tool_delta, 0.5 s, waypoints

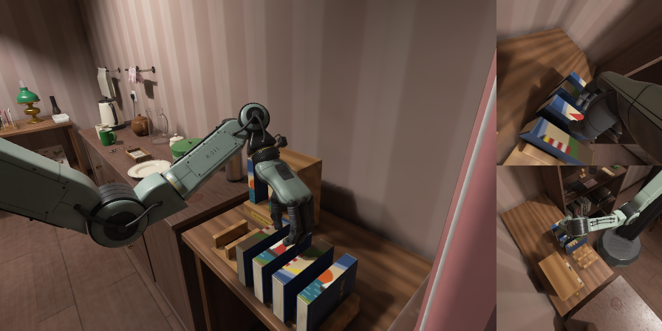R 70 391 510, -11 99 -8, 64 1 -77, 38, tips 20 28 149, 27 85 150, 5 84 150, -16 86 146. Camera 525, -2 40 91, 100 6 0

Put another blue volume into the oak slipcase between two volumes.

R498505512500495500501t500500500i500500500m500500500
